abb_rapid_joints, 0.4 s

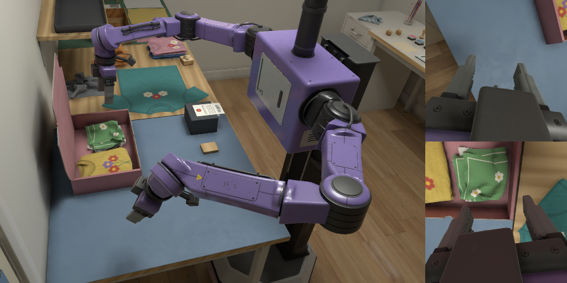R joints 86 50 99 78 -62 -106 51, 613 -311 175, 13 3 -99, 19 -98 0, 78. L joints 100 63 78 100 -58 -66 19, 581 238 188, 32 -40 -86, -55 -82 17, 60. Torso joints 730. Base. Camera 632 825 896, -28 -71 -64, -95 31 7
T_ROB_R: MoveAbsJ [86.1,49.8,98.5,78.3,-61.9,-106.3,51.2], vmax, fine, tool0;
T_ROB_R: g_MoveTo 78.1;
T_ROB_L: MoveAbsJ [100.2,63.2,77.8,99.6,-58.5,-66.3,19.4], vmax, fine, tool0;
T_ROB_L: g_MoveTo 60.0;
Set_torso [729.8];
Set_base [0.0,0.0,0.0];

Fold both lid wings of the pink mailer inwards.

T_ROB_R: MoveAbsJ [79.8,58.8,105.0,86.2,-76.6,-85.8,39.4], vmax, fine, tool0;
T_ROB_R: g_MoveTo 82.6;
T_ROB_L: MoveAbsJ [100.0,55.0,76.3,105.2,-90.0,-54.2,45.8], vmax, fine, tool0;
T_ROB_L: g_MoveTo 72.1;
